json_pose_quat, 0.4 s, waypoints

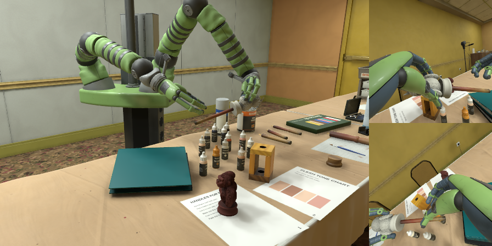R 594 533 216, -32 80 -50, 94 30 -13, 40, tips 15 13 147, 23 68 144, 6 68 144. L 502 671 209, 74 -17 -65, -65 -40 -64, 61, tips 15 -5 147, 23 -81 144, 5 -80 144. Camera 1540 720 424, -93 -24 -27, -25 97 0
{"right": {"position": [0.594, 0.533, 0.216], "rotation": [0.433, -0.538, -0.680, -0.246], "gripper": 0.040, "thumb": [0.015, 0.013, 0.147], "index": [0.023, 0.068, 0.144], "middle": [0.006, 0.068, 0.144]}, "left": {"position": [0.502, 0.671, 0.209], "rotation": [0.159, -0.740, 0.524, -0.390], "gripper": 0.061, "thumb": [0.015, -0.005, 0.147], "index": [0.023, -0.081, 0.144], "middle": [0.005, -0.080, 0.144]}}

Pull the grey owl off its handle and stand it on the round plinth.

{"right": {"position": [0.587, 0.543, 0.182], "rotation": [0.443, -0.535, -0.676, -0.246], "gripper": 0.030, "thumb": [0.015, 0.019, 0.147], "index": [0.023, 0.063, 0.144], "middle": [0.006, 0.061, 0.144]}, "left": {"position": [0.502, 0.671, 0.210], "gripper": 0.046, "thumb": [0.016, -0.023, 0.149], "index": [0.021, -0.063, 0.140], "middle": [0.006, -0.072, 0.142]}}
